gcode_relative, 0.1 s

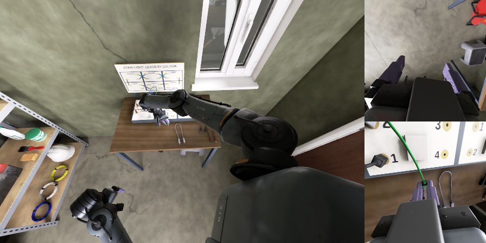R 489 -503 855, -26 -18 -95, -80 -51 31, 12. L 493 64 951, 0 0 -100, 0 -100 0, 94. Base. Head -69 57. Camera 186 -65 1669, 20 -50 -84, -93 -36 0

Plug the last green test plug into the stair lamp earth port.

T1 G91 G1 X-2.3 Y-7.6 Z8.5 A0.6 B-1.5 C1.3 S0.0
